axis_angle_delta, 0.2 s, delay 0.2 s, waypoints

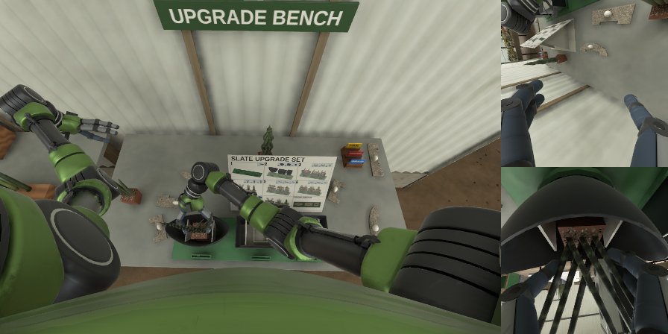R 233 208 154, -69 -11 -72, 12 -99 4, 68, tips 0 -44 145, 12 41 147, -12 42 146. L 536 534 323, 9 -73 -67, 11 68 -72, 119, tips 0 69 145, 12 -68 146, -12 -68 147. Base. Camera 96 5 997, 43 1 -90, 2 -100 0

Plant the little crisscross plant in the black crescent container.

right position: 0.0 0.0 -0.4; rotation: 0.12 -0.75 -0.65 0.1; gripper: 5.4; thumb: 0.0 0.1 0.0; index: 0.0 -0.1 0.0; middle: 0.0 0.0 0.0
left position: 0.0 0.1 0.0; rotation: 0.99 -0.10 0.09 0.7; gripper: 11.8; thumb: 0.0 -0.1 0.0; index: 0.0 0.0 0.0; middle: 0.0 0.1 0.0
base: 0.0 0.0 0.0
